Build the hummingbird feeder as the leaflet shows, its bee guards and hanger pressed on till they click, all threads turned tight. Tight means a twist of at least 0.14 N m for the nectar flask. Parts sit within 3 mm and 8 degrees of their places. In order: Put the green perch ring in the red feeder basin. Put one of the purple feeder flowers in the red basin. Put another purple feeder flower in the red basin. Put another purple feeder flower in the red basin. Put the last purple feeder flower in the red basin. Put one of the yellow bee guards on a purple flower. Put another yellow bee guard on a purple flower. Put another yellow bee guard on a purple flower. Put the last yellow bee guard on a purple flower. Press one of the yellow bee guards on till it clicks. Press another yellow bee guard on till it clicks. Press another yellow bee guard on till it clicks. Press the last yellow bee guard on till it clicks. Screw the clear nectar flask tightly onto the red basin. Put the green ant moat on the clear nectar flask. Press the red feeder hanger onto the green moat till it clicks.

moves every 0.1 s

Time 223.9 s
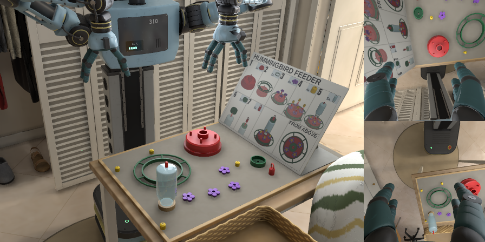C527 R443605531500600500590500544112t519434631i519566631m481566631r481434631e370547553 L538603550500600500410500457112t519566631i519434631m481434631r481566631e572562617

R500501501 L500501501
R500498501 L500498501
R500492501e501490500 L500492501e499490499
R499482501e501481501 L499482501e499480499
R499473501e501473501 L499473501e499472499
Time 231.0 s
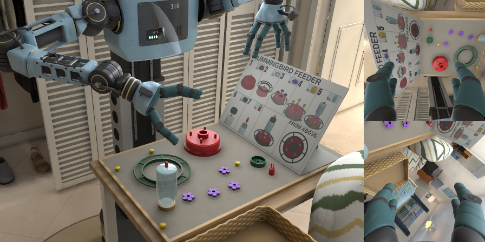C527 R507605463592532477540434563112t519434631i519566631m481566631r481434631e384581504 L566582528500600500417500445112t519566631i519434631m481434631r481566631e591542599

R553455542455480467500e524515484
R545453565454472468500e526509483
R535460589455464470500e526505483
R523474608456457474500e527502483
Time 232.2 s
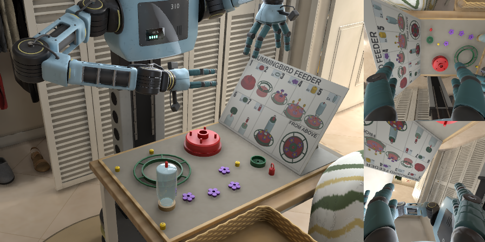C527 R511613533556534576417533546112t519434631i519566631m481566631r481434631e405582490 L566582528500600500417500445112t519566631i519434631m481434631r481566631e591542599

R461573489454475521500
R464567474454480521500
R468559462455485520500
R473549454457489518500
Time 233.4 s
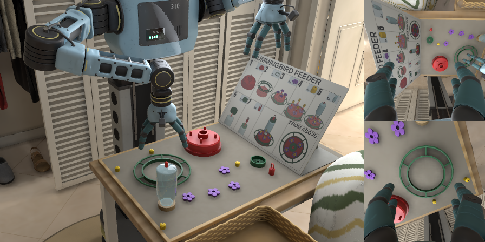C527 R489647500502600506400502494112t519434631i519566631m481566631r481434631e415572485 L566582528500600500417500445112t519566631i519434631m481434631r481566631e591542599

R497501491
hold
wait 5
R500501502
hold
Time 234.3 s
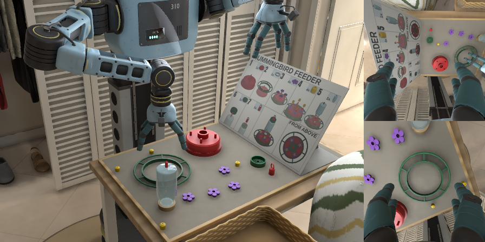C527 R488647497500600500400500494112t519434631i519566631m481566631r481434631e416572485 L566582528500600500417500445112t519566631i519434631m481434631r481566631e591542599

hold
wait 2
Rt500496498i500504498m500504498r500496498
Rt500487493i500514493m500513493r500486493
Rt500478487i500522487m500522487r500478487
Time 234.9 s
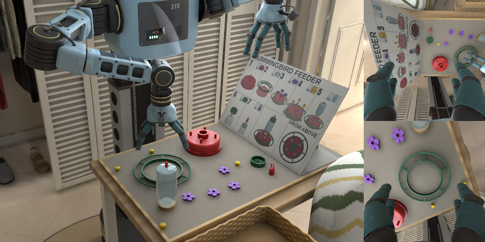C527 R488647497500600500400500494112t519426627i519573628m481573628r481427628e416572485 L566582528500600500417500445112t519566631i519434631m481434631r481566631e591542599

Rt500477484i500524484m500524484r500476484
Rt500484488i500517487m500518487r500483487
hold
hold
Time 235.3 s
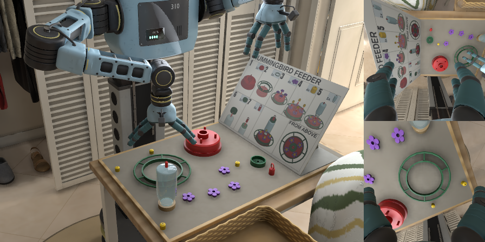C527 R488647497500600500400500494112t519407614i519593614m481594613r481407614e416572485 L566582528500600500417500445112t519566631i519434631m481434631r481566631e591542599

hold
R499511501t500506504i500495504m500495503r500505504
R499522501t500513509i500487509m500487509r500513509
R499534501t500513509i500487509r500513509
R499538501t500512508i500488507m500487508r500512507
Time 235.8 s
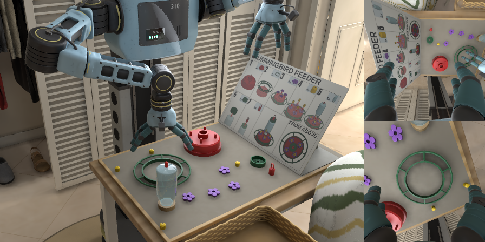C527 R488652497500600500400500494112t519417621i519583621m481585620r481417621e417574485 L566582528500600500417500445112t519566631i519434631m481434631r481566631e591542599

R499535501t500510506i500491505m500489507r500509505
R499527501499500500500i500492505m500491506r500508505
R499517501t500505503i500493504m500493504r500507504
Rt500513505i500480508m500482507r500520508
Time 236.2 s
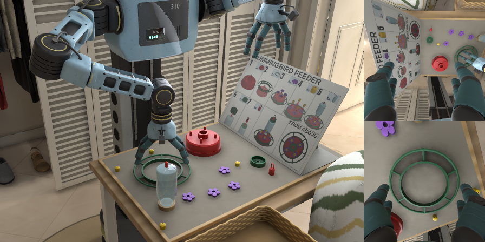C527 R488661497500600500400500494112t519427627i519574627m481574627r481426627e419578485 L566582528500600500417500445112t519566631i519434631m481434631r481566631e591542599

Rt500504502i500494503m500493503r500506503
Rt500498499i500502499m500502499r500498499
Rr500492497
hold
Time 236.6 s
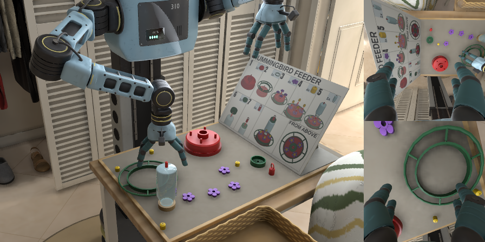C527 R488662497500600500400500494112t519430629i519568630m481568629r481432630e419579485 L566582528500600500417500445112t519566631i519434631m481434631r481566631e591542599

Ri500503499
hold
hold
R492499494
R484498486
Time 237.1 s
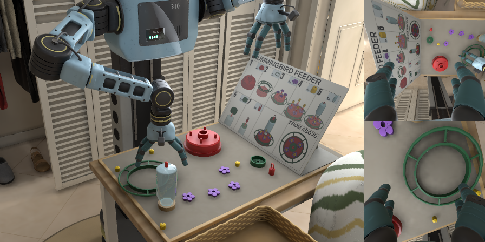C527 R488662497500600500400500494112t519428628i519572628m481572628r481428628e418578485 L566582528500600500417500445112t519566631i519434631m481434631r481566631e591542599

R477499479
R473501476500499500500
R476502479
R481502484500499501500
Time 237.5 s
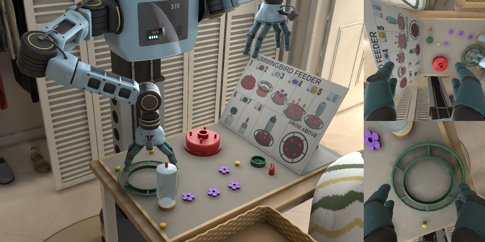C527 R479662490500600500400500493112t519428628i519572628m481572628r481428628e410577487 L566582528500600500417500445112t519566631i519434631m481434631r481566631e591542599

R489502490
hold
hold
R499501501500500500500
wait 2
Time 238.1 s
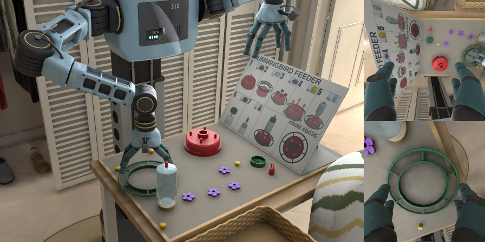C527 R477662488499600500400499493112t519428628i519572628m481572628r481428628e408577488 L566582528500600500417500445112t519566631i519434631m481434631r481566631e591542599

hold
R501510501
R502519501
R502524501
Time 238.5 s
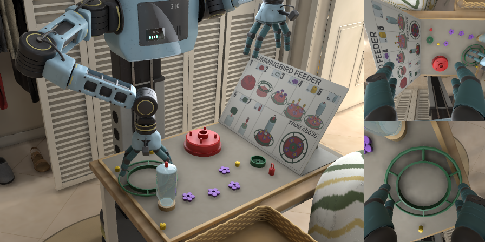C527 R478665488499600500400499493112t519428628i519572628m481572628r481428628e409578488 L566582528500600500417500445112t519566631i519434631m481434631r481566631e591542599

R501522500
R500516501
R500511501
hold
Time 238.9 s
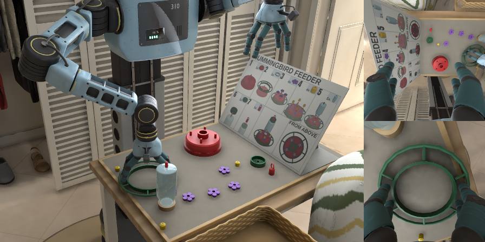C527 R478670488499600500400499493112t519428628i519572628m481572628r481428628e411580488 L566582528500600500417500445112t519566631i519434631m481434631r481566631e591542599

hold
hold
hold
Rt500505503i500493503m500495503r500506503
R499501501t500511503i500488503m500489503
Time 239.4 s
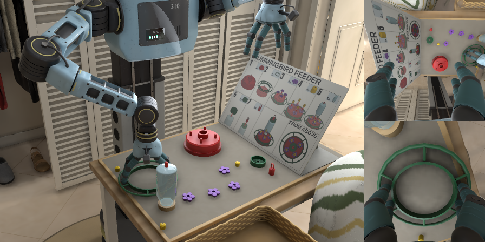C527 R478671488499600500400499493112t519429628i519571628m481571628r481429629e411580487 L566582528500600500417500445112t519566631i519434631m481434631r481566631e591542599

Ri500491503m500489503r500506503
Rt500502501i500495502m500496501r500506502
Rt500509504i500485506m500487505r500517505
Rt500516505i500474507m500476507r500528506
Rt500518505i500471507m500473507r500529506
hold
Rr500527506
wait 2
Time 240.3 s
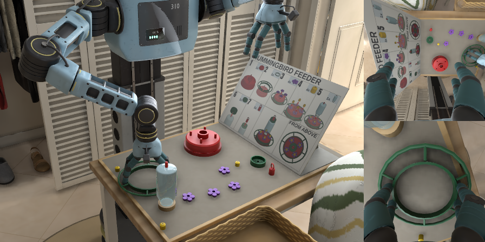C527 R478670488500600500400500493112t519433630i519568630m481568629r481433630e411580488 L566582528500600500417500445112t519566631i519434631m481434631r481566631e591542599

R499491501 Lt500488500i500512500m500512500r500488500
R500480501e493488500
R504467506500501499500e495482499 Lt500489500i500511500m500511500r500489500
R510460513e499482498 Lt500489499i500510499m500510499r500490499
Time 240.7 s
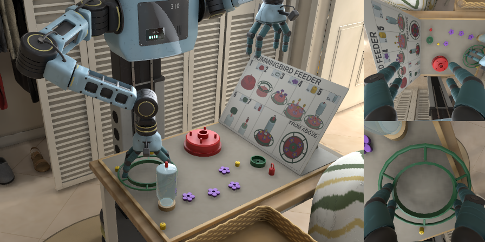C527 R478664489500600500400500493112t519433630i519568630m481568629r481433630e409578488 L566582528500600500417500445091t519553631i519446631m481446631r481554631e591542599

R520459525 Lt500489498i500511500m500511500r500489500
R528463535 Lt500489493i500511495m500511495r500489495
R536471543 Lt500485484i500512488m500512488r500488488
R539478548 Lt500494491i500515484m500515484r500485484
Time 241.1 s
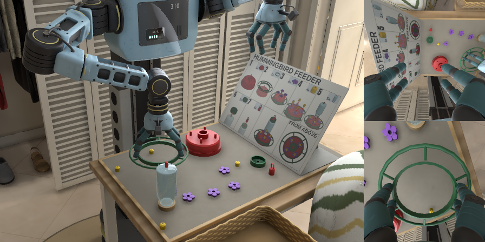C527 R486653497500600500400500493112t519433630i519568630m481568629r481433630e414575486 L566582528500600500417500445064t519539624i519458627m481458627r481542627e591542599

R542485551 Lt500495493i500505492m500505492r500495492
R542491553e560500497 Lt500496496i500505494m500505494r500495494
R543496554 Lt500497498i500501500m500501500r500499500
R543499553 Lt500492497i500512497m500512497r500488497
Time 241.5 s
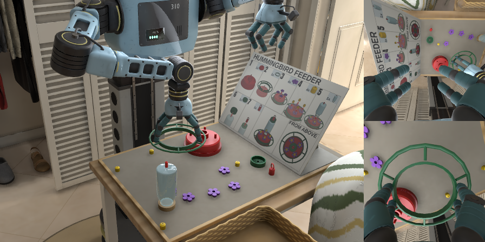C527 R502649514500600500400500493112t519433630i519568630m481568629r481433630e432575483 L566582528500600500417500445049t518532616i519467618m481467618r481533618e591542599

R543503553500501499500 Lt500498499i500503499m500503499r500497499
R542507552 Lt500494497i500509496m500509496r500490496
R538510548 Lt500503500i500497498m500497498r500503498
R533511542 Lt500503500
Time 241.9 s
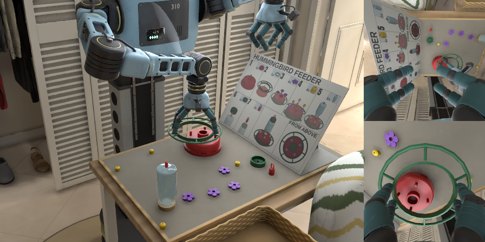C527 R514651528500600499400500494112t519433630i519568630m481568629r481433630e452579487 L566582528500600500417500445038t519527614i519474615m481474615r481526615e591542599

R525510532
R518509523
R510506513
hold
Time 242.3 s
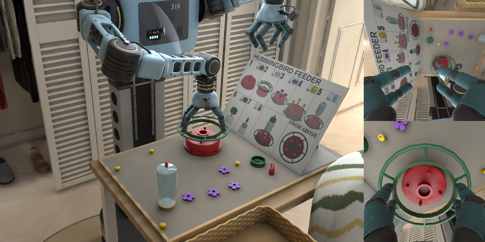C527 R522654536500600500400500494112t519433630i519568630m481568629r481433630e462582492 L566582528500600500417500445045t519531615i519469615m481469615r481531615e591542599

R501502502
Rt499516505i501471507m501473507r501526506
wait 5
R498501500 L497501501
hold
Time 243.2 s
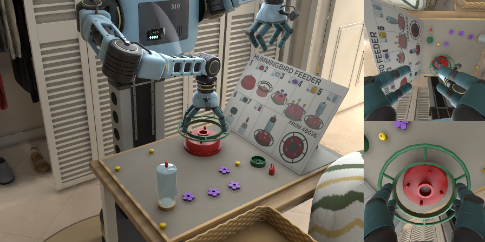C527 R522654537501600500400501494112t519433630i519568630m481568630r481433630e463582492 L566583528500600500417500445045t519531615i519469615m481469615r481531615e591542599

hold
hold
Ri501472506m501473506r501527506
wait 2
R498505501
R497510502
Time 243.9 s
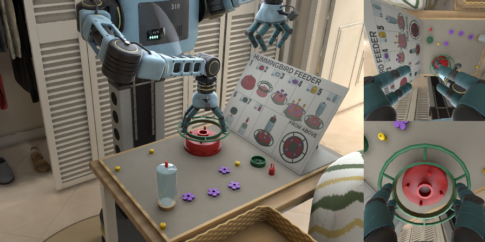C527 R522654537501600500400501494112t519433630i519568630m481568630r481433630e462582492 L566583528500600500417500445045t519531615i519469615m481469615r481531615e591542599

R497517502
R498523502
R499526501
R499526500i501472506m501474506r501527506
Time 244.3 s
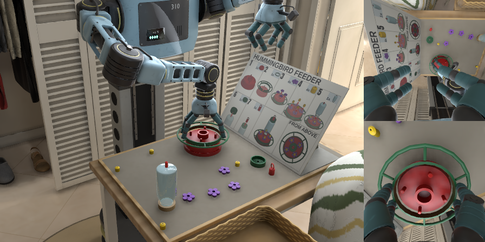C527 R522661537500600500400500494112t519433630i519568630m481568630r481433630e463585493 L566583528500600500417500445045t519531615i519469615m481469615r481531615e591542599

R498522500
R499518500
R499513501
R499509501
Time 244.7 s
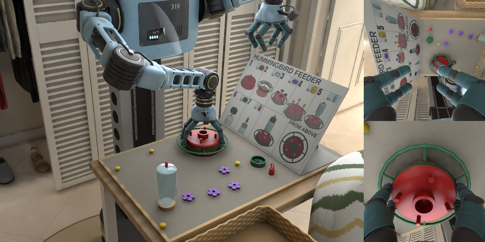C527 R521667537500600500400500494112t519433630i519568630m481568630r481433630e463588494 L566583528500600500417500445045t519531615i519469615m481469615r481531615e591542599

Rt499517505i501472506m501474506r501527506
Ri501472506m501474506r501527506
Ri501472506m501474506r501527506
R499501500i501472506m501474506r501527506
Ri501472506m501474506r501527506
Ri501472506m501474506r501527506
Rt499513503i501479505m501480505r501520505
Rt500504501i500493502m500494502r500507502
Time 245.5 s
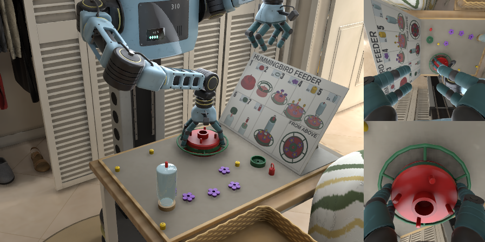C527 R522667537500600500400500494112t519433630i519568630m481568630r481433630e463589494 L566583528500600500417500445045t519531615i519469615m481469615r481531615e591542599

Rt500499500i500501499m500501499r500499500
Rt500497499i500503498m500503498r500497498
Rt500496499i500504498m500504498r500496498
Rm500503498
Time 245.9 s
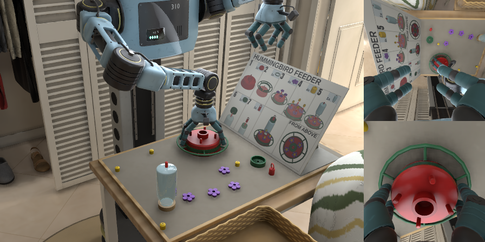C527 R522667537501600500400500494112t519428628i519572627m481572627r481429628e463589494 L566583528500600500417500445045t519531615i519469615m481469615r481531615e591542599

Rt500497499i500501500m500501500r500497499
Rt500499499i500499500m500499501r500499499
Ri500499501
Rt500501500r500501500
R499500500
R499498500
R499494500
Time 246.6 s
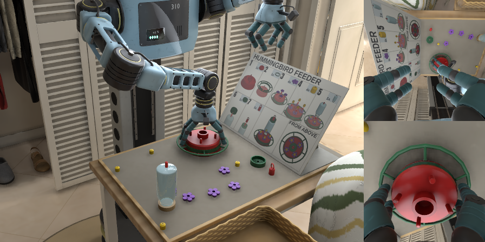C527 R522667537501600500400501494112t519428628i519572628m481571628r481428627e463589494 L566583528500600500417500445045t519531615i519469615m481469615r481531615e591542599

R499489500
R499483500
R499477500
R499473501
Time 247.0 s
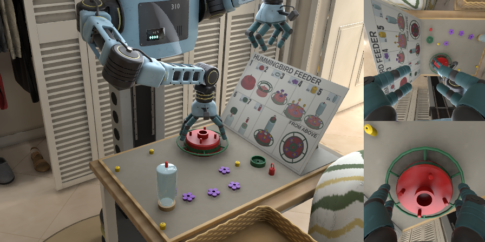C527 R522661537501600500400501494112t519428628i519572628m481571628r481428627e463586493 L566583528500600500417500445045t519531615i519469615m481469615r481531615e591542599

R499470501
R499471500
R499478500
R499488500
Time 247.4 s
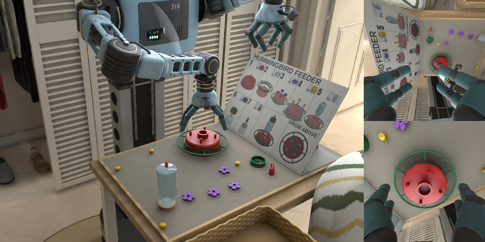C527 R522652537501600500400501494112t519428628i519572628m481571628r481428627e462582492 L566583528500600500417500445045t519531615i519469615m481469615r481531615e591542599

hold
hold
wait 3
Rt500502502i500498501m500499501r500502502
Rt500504503i500496502m500497502r500504503
